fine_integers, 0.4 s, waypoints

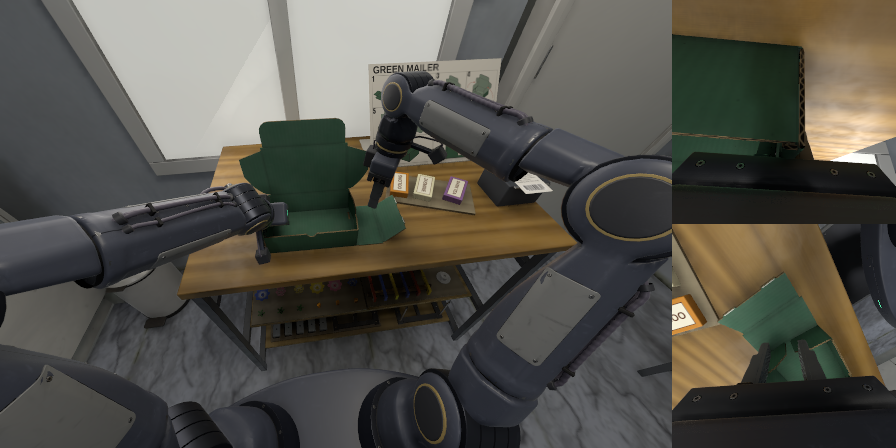R 464 -162 103, -1 13 -99, -87 49 7, 35. L 505 95 23, 63 -3 -77, 4 100 -1, 14. Base. Camera 49 -11 486, 67 -9 -74, -14 -99 0
46358,-16213,10312,-15441,26663,1833,3541,50461,9481,2269,418,24567,-266,1421,0,0,0

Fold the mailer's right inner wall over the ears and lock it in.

47576,-21056,9810,-11337,28304,2880,3246,50686,9620,1581,332,24289,-172,1420,-4,-7,0
